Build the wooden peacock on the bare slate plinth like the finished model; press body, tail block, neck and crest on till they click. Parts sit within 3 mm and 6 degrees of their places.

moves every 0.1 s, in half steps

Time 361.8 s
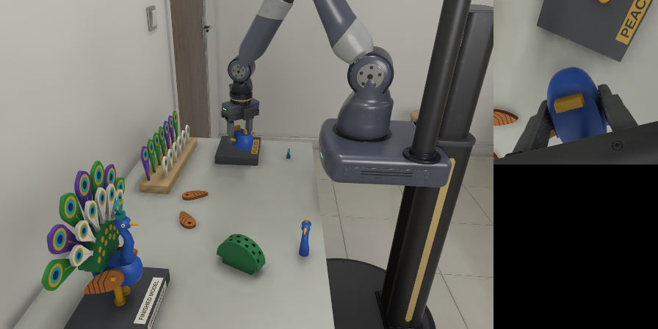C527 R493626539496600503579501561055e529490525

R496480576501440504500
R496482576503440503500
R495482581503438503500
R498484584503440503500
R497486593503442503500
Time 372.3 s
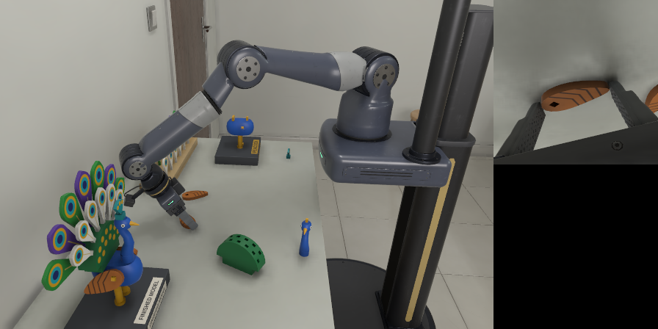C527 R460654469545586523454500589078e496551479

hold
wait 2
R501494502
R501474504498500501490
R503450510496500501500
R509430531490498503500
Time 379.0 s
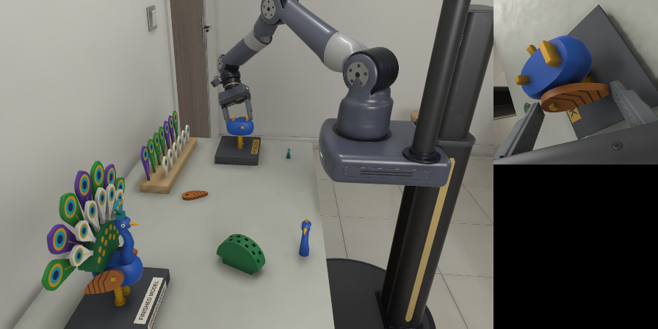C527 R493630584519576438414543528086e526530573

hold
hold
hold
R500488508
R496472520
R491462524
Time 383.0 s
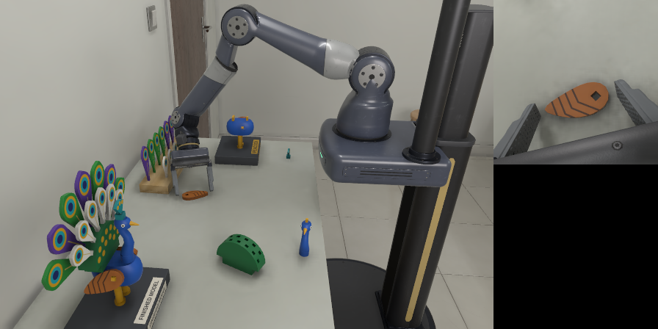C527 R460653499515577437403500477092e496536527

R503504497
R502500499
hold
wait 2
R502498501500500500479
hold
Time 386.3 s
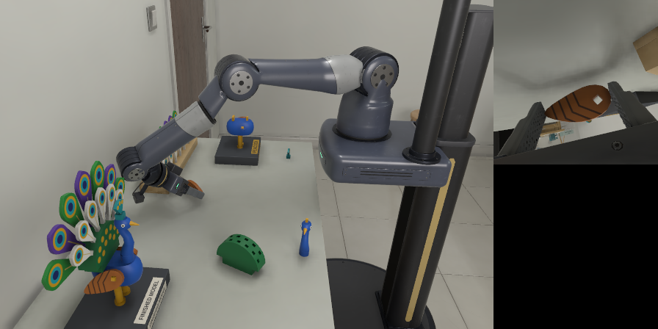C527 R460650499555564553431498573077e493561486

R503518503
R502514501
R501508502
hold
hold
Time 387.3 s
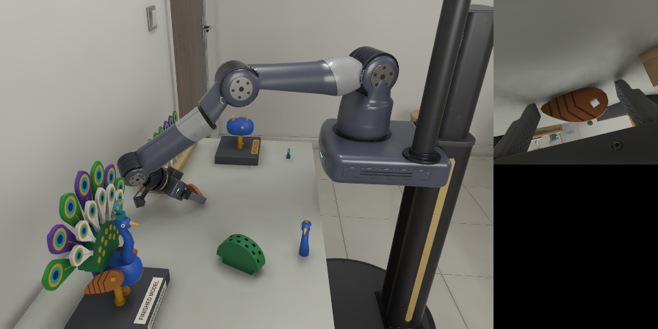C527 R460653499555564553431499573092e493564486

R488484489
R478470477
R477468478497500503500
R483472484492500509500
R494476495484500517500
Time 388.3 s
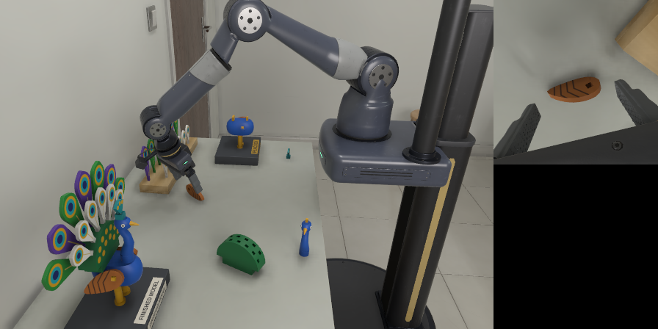C527 R457643497523595523432499573092e499527493

R514486510458498542500
R514486510458498542500
R512490511465500536500
R512496511473500529500
R509498508484500517500
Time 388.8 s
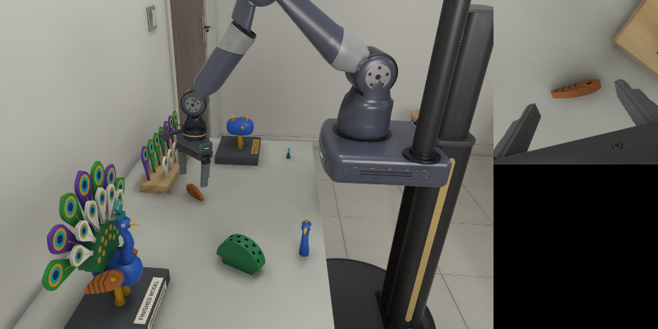C527 R460641500491599491431500573092e507509506

R504498505
hold
hold
hold
hold
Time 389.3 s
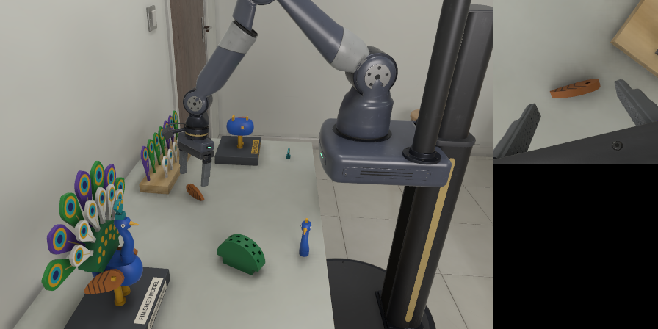C527 R460641500490599490431500573092e508509507

hold
hold
hold
hold
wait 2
R502502501
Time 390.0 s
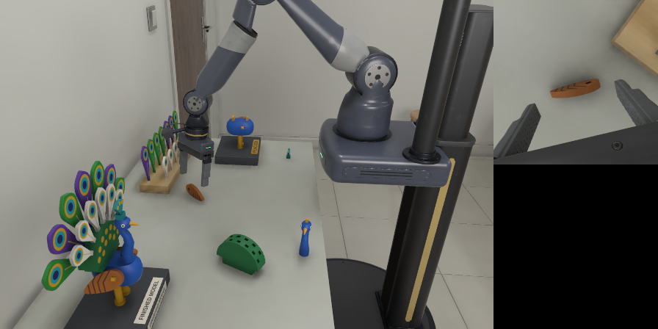C527 R460641500490599491431500573092e508509507

R509518501
R516536504
R511548501
R502550499
R497542497
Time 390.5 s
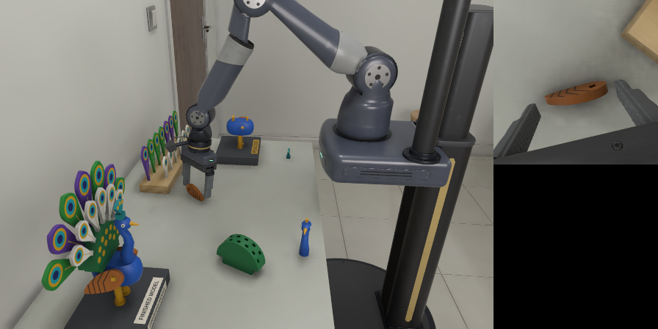C527 R462652500490599491431500573092e503516507

R499532496
R499516498
hold
hold
R502498501500502500479
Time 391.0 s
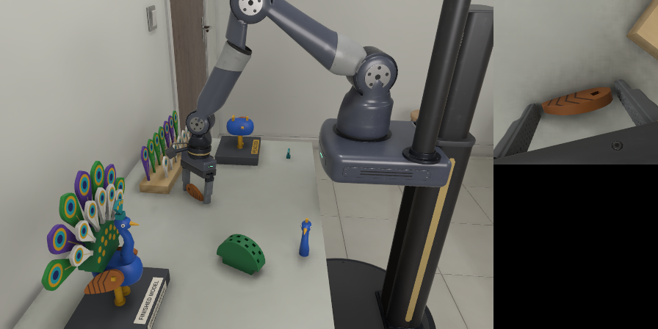C527 R461655499490599491432500573092e501519507

hold
hold
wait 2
R502498499500500500491
R502496501
R502478501498502501500
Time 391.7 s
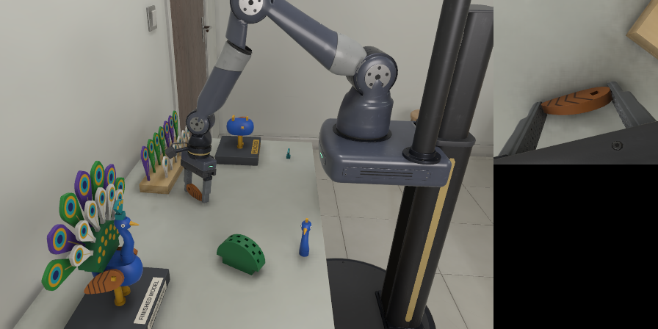C527 R461654500490599491432500573076e501519507

R504460505498510499500
R512450517496526493500
R520450532493542490500
R525454541492552486500
R528462544491556484500
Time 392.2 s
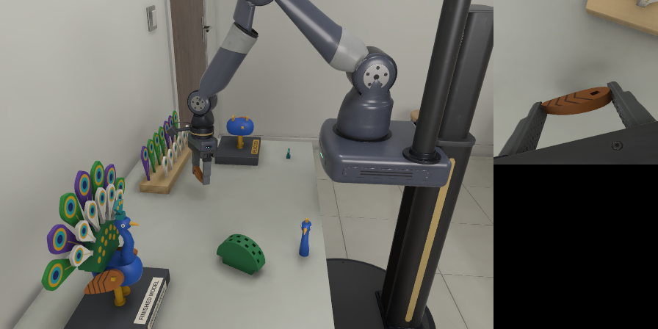C527 R465642506495599487461510591076e507510512

R530470545493556483500
R529474546493558483500
R525476542495558483500
R527478540494556481500
R527480540496556480500
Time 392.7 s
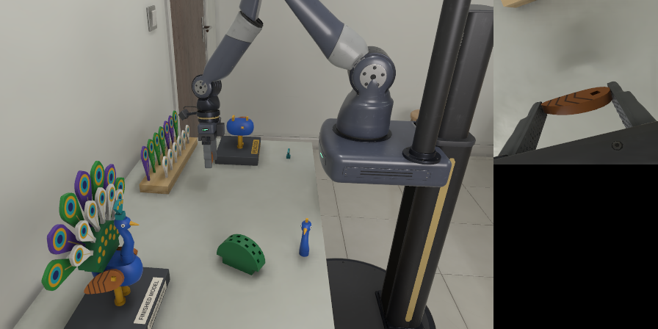C527 R472636518504598482516517597076e512505521

R525480542499556482500
R525482541499554482500
R525482541498556480500
R525482542500556479500
R525484542502556479500
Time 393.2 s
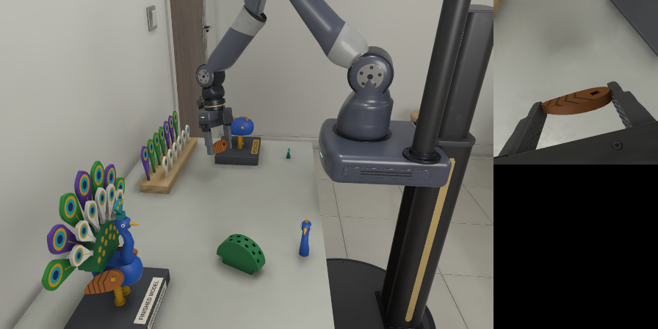C527 R479631529511597477565510575076e516503529

R527484542501556477500
R526486544503554476500
R527486548505556475500
R528486550505554475500
R529486554505554475500
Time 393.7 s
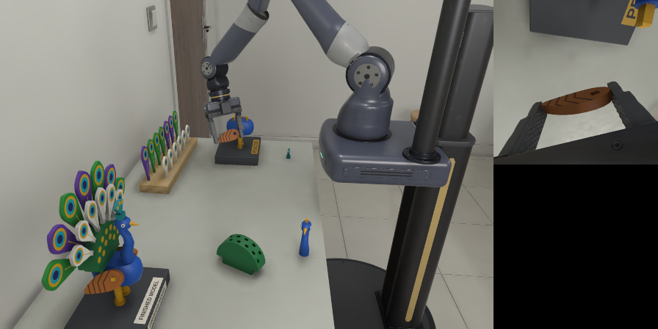C527 R486627542520594472594489532076e519503537

R528490558508552477500
R525498553506544479500
R518502547505534484500
R511504528503518491500
hold
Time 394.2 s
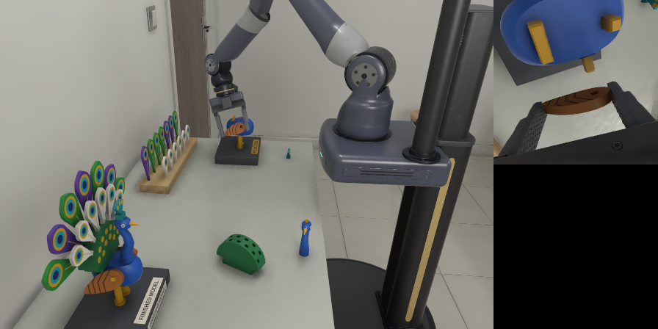C527 R490627554524592470597475502076e520506545

hold
R501498498500500500500
R502500501
R503506511
R506512521
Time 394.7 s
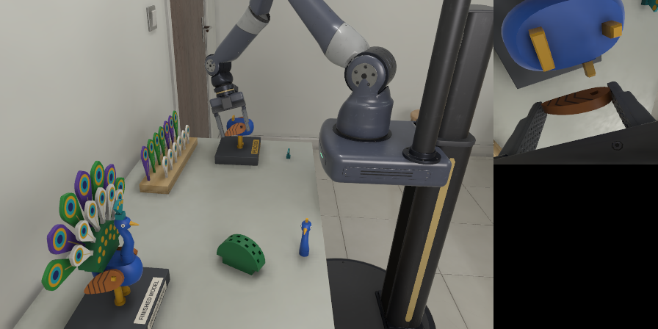C527 R490628555525592470597475502076e520506546

R506510521
R502504514
R501502510
R503504510
hold
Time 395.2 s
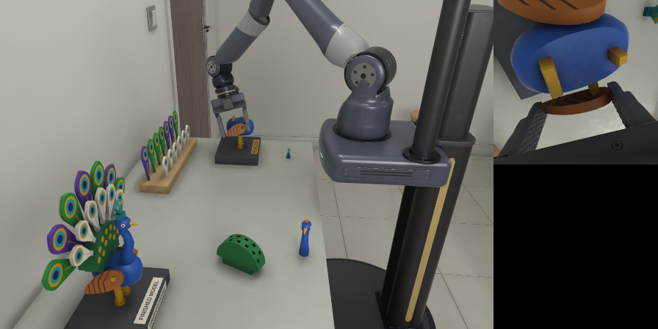C527 R491630559525592470597475502076e520508549

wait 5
R501500498
hold
hold
R503502503
R503504510
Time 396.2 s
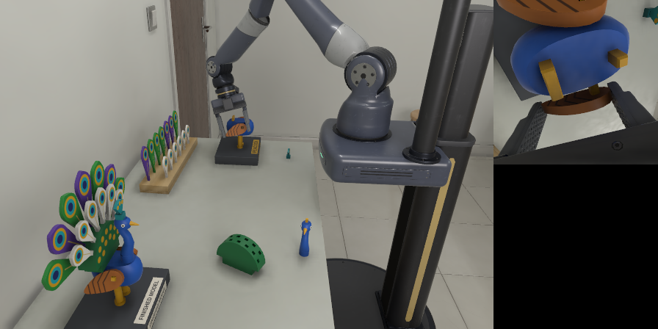C527 R491630559525592470597475502076e520509549

R503506511
R503504510
R503504510
R502504512
hold
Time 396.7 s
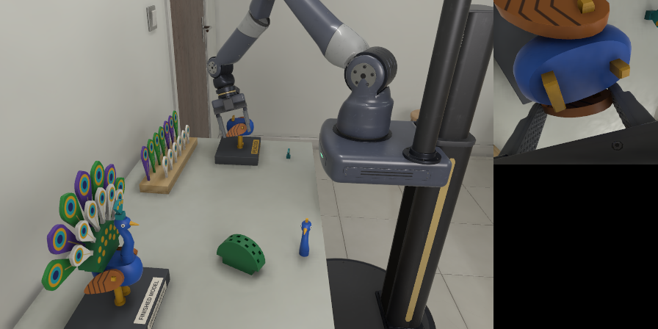C527 R491631560524592469597475501076e520510551

hold
hold
R501500504
R501498498
hold
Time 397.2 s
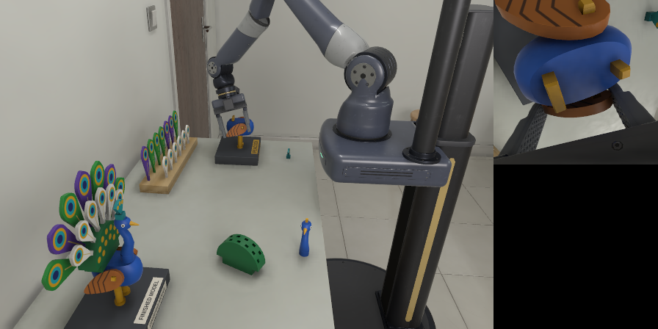C527 R491631560524592469597475502075e520510550

hold
R502498499500500500512
hold
hold
R500498500
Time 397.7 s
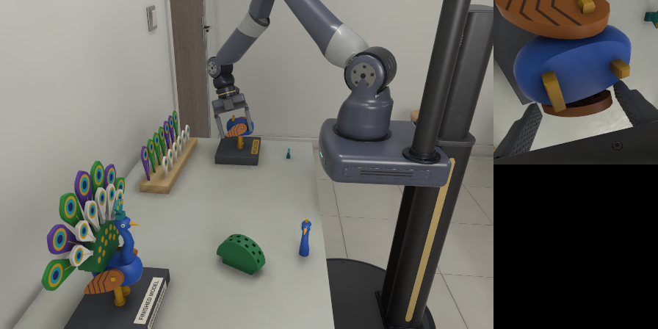C527 R491631560524592469597475502087e520509550

R501498498499500498500
R505504494500496492500
R506508492498492486500
R506506492
R503502497499498496500
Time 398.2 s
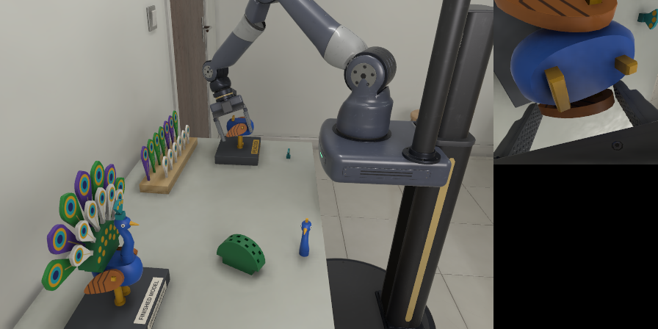C527 R492632559532590469595468506087e518512550

hold
hold
R502498499500500500483
hold
hold
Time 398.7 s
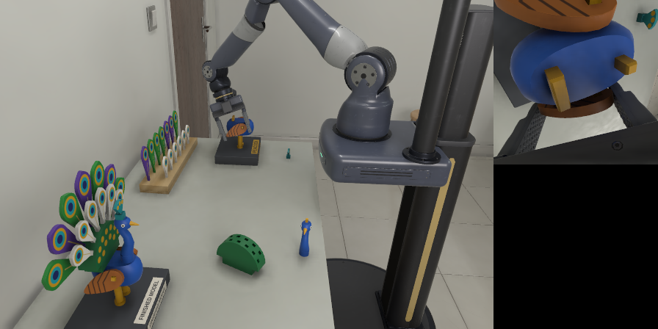C527 R492632559533589469594468506077e517513550

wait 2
R502500501
R502502506501500502490
R502502508
R503504510
R503504510
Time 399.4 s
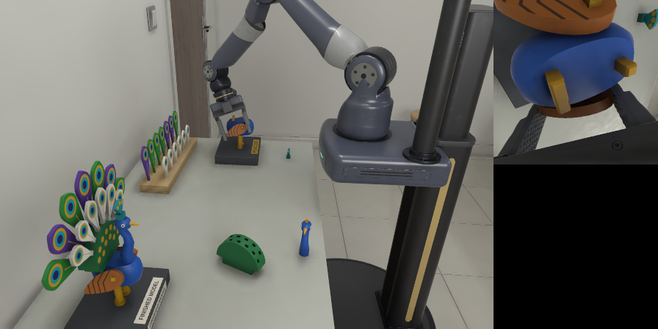C527 R492632559532590469595468506076e517513550

R503506511
hold
hold
R503504510502498499500
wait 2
R503502503
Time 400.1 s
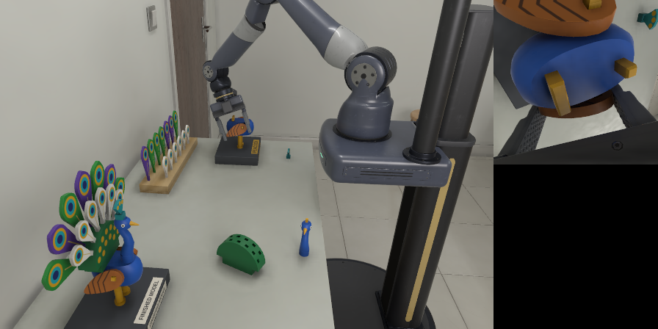C527 R492632560532590469595468505076e518513550

R502500499
R501498498
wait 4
R501498498
hold
hold
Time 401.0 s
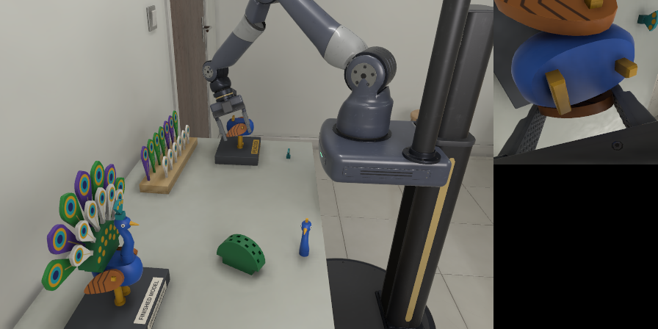C527 R492632560532590470595468506076e517513550

R501498498500500500511
hold
hold
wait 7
R502500501
hold
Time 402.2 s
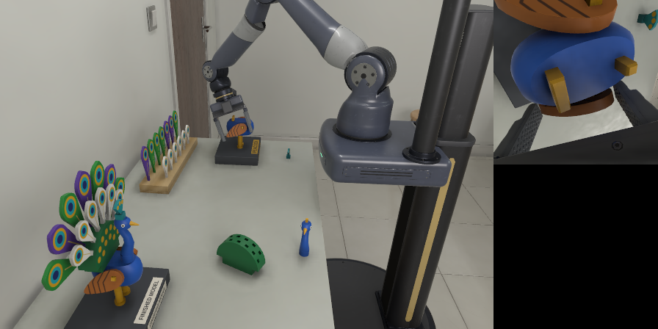C527 R492632559532590470595468506087e517513550

hold
hold
R502498499500500500483
hold
hold
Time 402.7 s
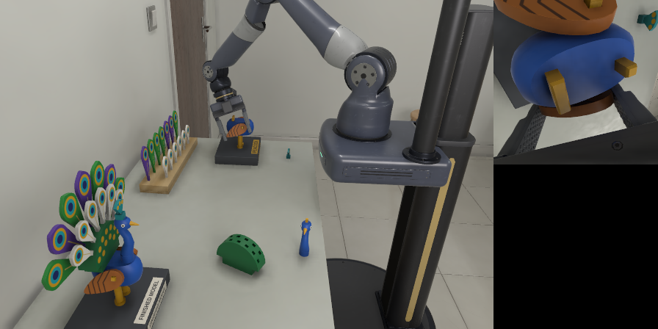C527 R492632559532590470595468506077e517513550

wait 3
R502500501500500500490
R501500504
R501502504
R502502506
R502502508
R503504510
hold
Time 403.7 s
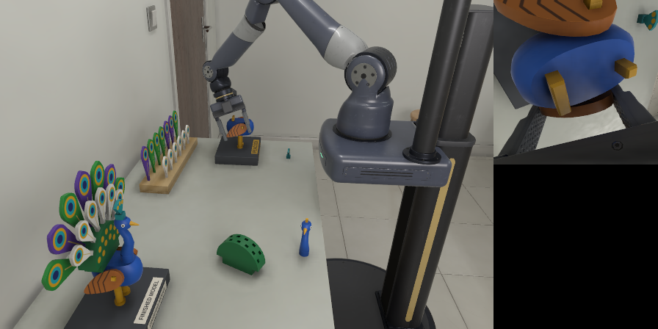C527 R492632560532590469595468506076e517513550

hold
R501502504
R502500499
R501498498
hold
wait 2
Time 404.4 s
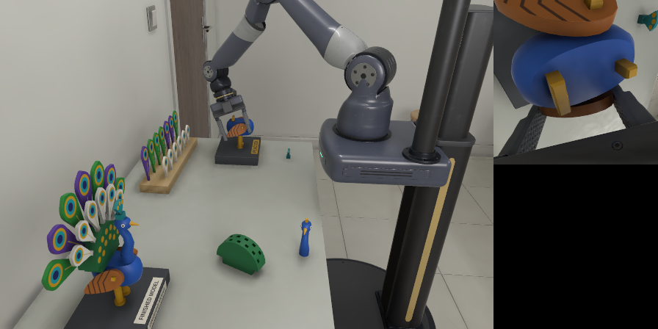C527 R492632560532590470595468506076e518513550

hold
R501498498
hold
hold
R501498498500500500512
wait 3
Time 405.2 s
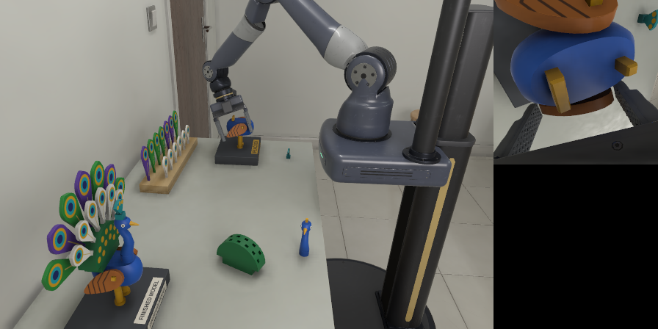C527 R492632559532590470595468506088e517513550

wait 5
R501500502
hold
R502500501
hold
hold
hold
R502498499500500500483
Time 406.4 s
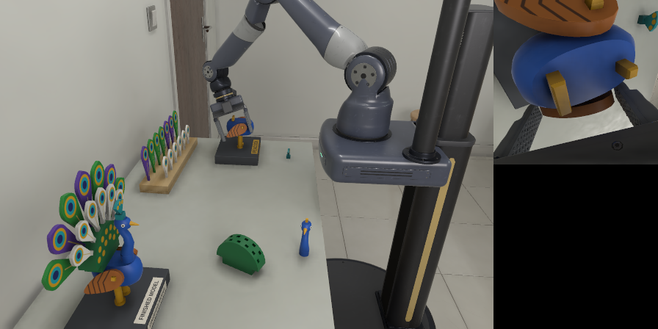C527 R492632560532590470595468506086e517513550

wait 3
R500500500500500500491
R501500502
R501500504
R502502506
R502502508
R502504508
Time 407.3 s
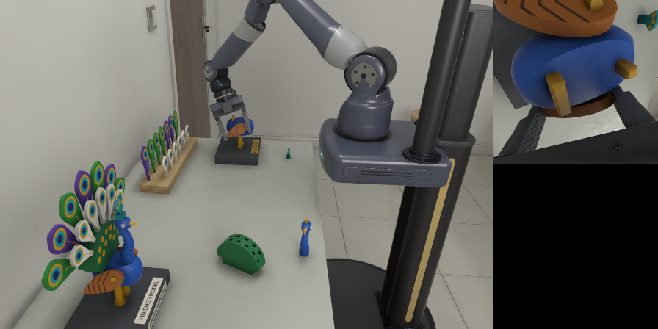C527 R492632560532589469595468506076e517513550

R503504510
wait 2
R498490492502502506500
R494478475503504510500
R500474460503504510500
R511482461502504508500
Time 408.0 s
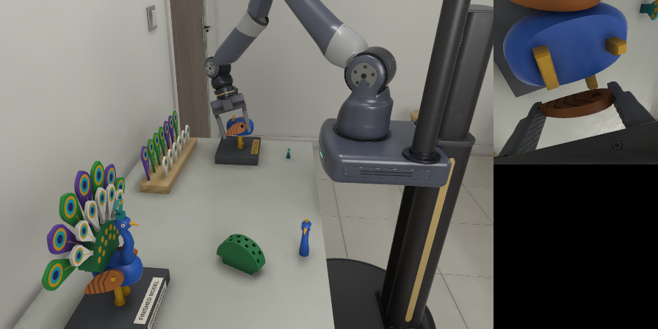C527 R491629555526592470596473503076e520508547

R512490478
hold
hold
hold
R497504509
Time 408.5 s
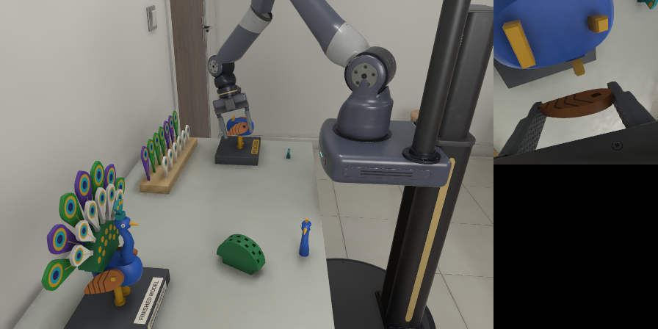C527 R493628552524592470597475502076e521505545

R493510517
R493510517
R496508514
R499504511
R502502508
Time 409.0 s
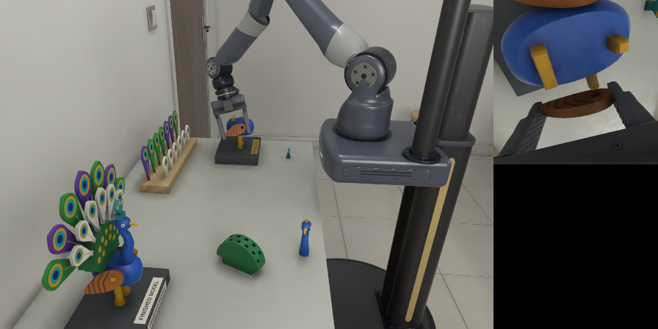C527 R491630556525592470597475502076e520508548

R502502508498500501500
R503504510496498499500
hold
R502500501
hold
hold
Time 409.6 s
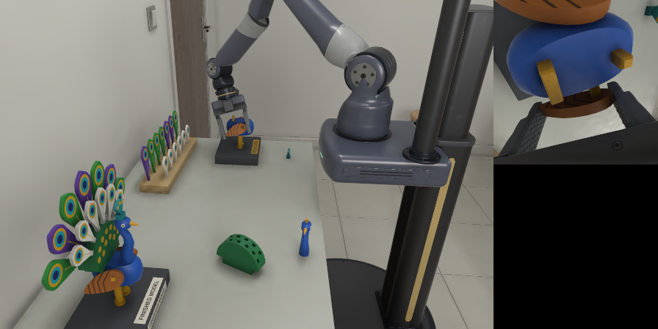C527 R491631558525591468597475504076e520510550

R501500502
R501502504
R502502506
R502502506
R503500503
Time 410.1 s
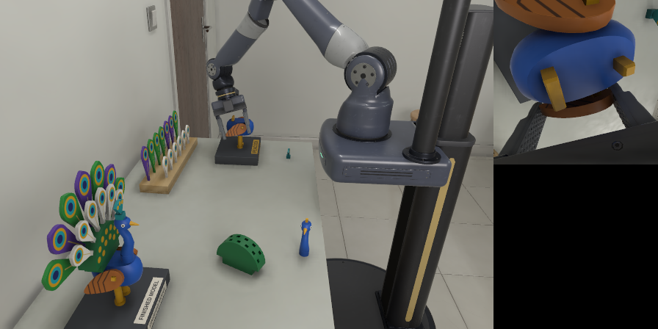C527 R491632559525591468597475504076e519510550

hold
hold
hold
R501500504
R502502506
R502504508
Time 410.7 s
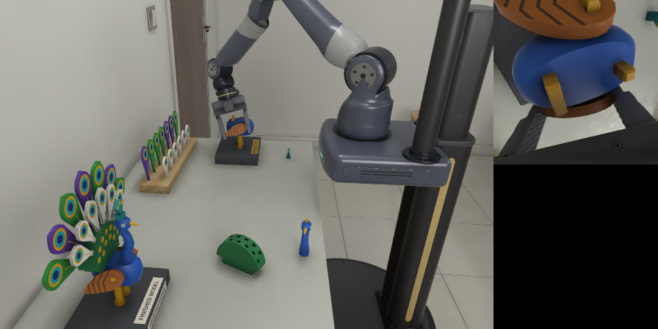C527 R491632560525591468597475504076e519511551

R502504508
hold
hold
R502500499500500500512
hold
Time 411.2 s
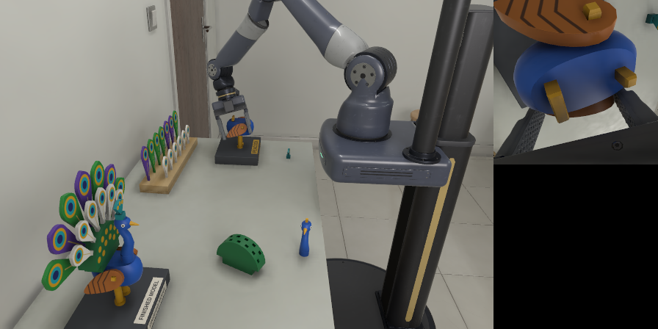C527 R492633561525591468597474503085e519511551

hold
hold
R501494502
R494476508
R488454514
